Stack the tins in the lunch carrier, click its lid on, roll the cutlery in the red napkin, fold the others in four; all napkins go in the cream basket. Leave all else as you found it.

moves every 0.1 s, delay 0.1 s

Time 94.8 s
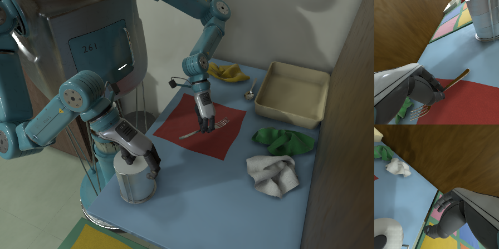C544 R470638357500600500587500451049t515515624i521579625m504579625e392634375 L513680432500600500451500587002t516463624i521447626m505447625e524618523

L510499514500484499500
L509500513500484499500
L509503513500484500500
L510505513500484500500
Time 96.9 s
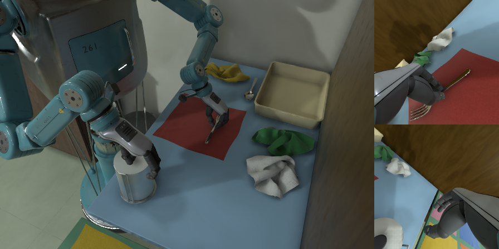C544 R470638357500600500587500451049t515515624i521579625m504579625e392634375 L525692448500600500409500541002t516464624i521446626m505446625e518625527

Li500499500m500499500
Lt500501500i500498500m500498500
Lt500501500i500498500m500497500
Lt500502500i500497500m500497500
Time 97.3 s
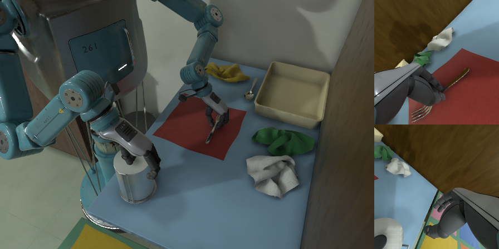C544 R470638357500600500587500451049t515515624i521579625m504579625e392634375 L525692448500600500409500541007t516466625i521444626m505444625e518625527

Lt500508499i500489499m500491500
Lt500507500i500490499m500491500
Lt500504500
hold
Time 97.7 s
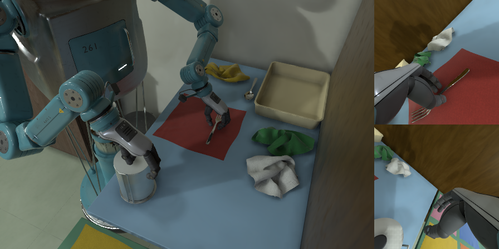C544 R470638357500600500587500451049t515515624i521579625m504579625e392634375 L525692448500600500409500541021t516472624i521435625m505436625e518625527

hold
Lt499500500
Li500501500m499500500
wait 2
L500498500
L500495500i500499500m500499500
L500491500
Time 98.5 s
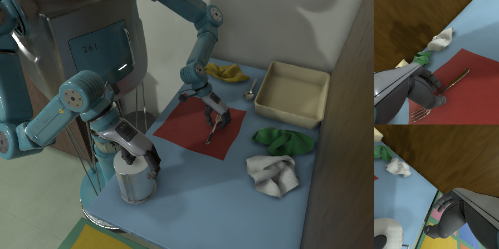C544 R470638357500600500587500451049t515515624i521579625m504579625e392634375 L524692448500600500409500541023t515472625i521435625m504435625e518625527

L500487501t500501500
L502482502499502499500
L505479503499504498500t500502500i500499500m500499500
L508475505498506497500t500501500
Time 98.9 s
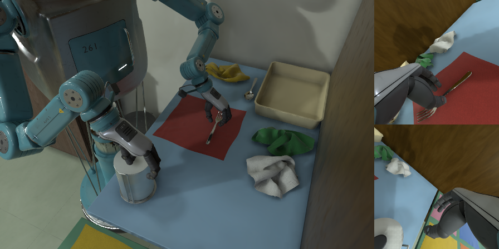C544 R470638357500600500587500451049t515515624i521579625m504579625e392634375 L525686448501600500409501542024t515473625i521434625m504434626e519623529

L511472507497508495500t500501500i500498500m500498500
L513470508496510494500i500499500
L515470508496510494500t500501500i500499500e506471522
L514472508497510495500i500499500
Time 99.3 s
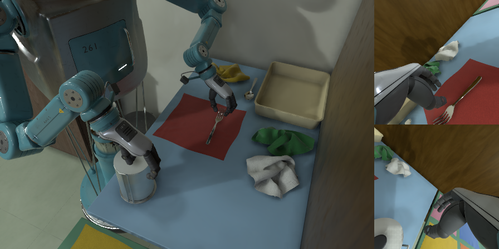C544 R470638357500600500587500451049t515515624i521579625m504579625e392634375 L530673451508600494416510553027t515474625i521432625m504432626e523612539

L512476507497509496500
L508483505498506497500
L505490503499503498500
L503496501
